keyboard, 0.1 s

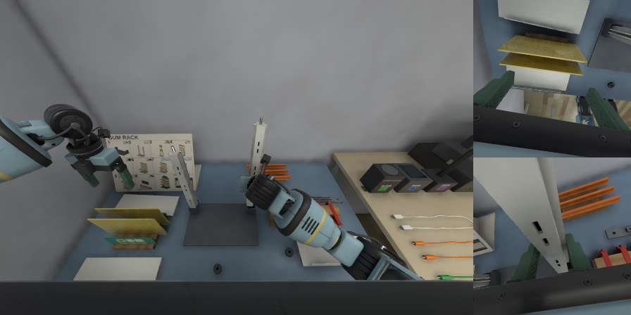R 64 482 382, -1 69 72, 100 4 -2, 40. L -389 399 302, 1 99 -12, 100 -2 -8, 110. Base. Head 0 43. Camera 709, 0 69 73, 100 0 0

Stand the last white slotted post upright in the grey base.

R> d1 f2 l1 x40
